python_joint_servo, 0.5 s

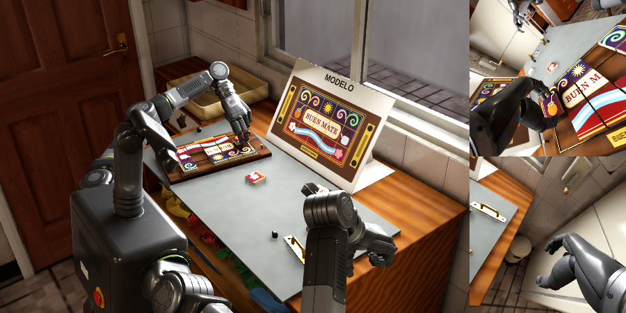R joints 149 83 -99 121 -93 95 -133, 412 -380 1035, 0 0 -100, 98 -20 0, 58, tips 15 10 125, 24 83 125, 7 83 126, -10 40 66, -22 39 60. L joints 109 47 -86 45 134 -100 -99, 588 347 944, 14 -18 -97, 22 97 -15, 43, tips 15 -17 124, 24 -76 125, 6 -76 125, -10 -43 56, -22 -41 51. Torso joints 164. Base. Camera -189 -882 1811, 44 72 -54, 83 -56 -7
right.servo_j([2.598, 1.443, -1.727, 2.110, -1.623, 1.665, -2.318])
right.gripper.move(0.058)
right.move_thumb(0.015, 0.010, 0.125)
right.move_index(0.024, 0.083, 0.125)
right.move_middle(0.007, 0.083, 0.126)
right.move_ring(-0.010, 0.040, 0.066)
right.move_little(-0.022, 0.039, 0.060)
left.servo_j([1.901, 0.820, -1.503, 0.782, 2.342, -1.746, -1.722])
left.gripper.move(0.043)
left.move_thumb(0.015, -0.017, 0.124)
left.move_index(0.024, -0.076, 0.125)
left.move_middle(0.006, -0.076, 0.125)
left.move_ring(-0.010, -0.043, 0.056)
left.move_little(-0.022, -0.041, 0.051)
torso.move(0.164)
base.move(0.000, 0.000, 0.000)

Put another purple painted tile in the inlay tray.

right.move_middle(0.007, 0.084, 0.126)
right.move_little(-0.021, 0.039, 0.060)
left.servo_j([1.875, 0.849, -1.494, 0.834, 2.340, -1.705, -1.720])
left.gripper.move(0.028)
left.move_thumb(0.015, -0.030, 0.122)
left.move_index(0.024, -0.069, 0.124)
left.move_middle(0.006, -0.069, 0.124)
left.move_little(-0.021, -0.041, 0.051)
